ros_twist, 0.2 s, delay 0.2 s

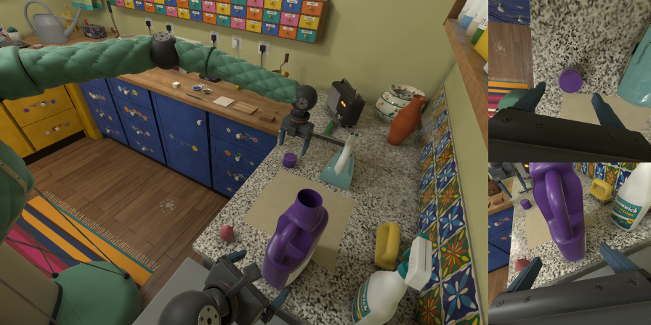R 771 -342 128, 70 43 -56, 53 -85 0, 110. L 1043 112 90, 0 0 -100, 62 -79 0, 88. Camera 660 -535 639, 21 72 -66, 97 -24 5

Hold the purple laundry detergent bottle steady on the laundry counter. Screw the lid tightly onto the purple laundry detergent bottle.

right_twist: {linear: {x: 0.106, y: 0.061, z: -0.082}, angular: {x: 0.00, y: 0.00, z: 0.00}}
right_gripper: {position: 0.110}
left_twist: {linear: {x: 0.004, y: 0.000, z: -0.136}, angular: {x: 0.00, y: 0.00, z: 0.00}}
left_gripper: {position: 0.088}
